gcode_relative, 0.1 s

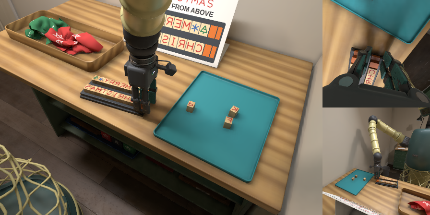R 617 -171 42, -1 0 -100, -81 -59 1, 34. Base. Camera 395 -594 523, 38 57 -73, 84 -54 1

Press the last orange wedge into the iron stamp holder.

G91 G1 X0.0 Y0.0 Z0.0 A0.0 B0.0 C0.0 S37.8
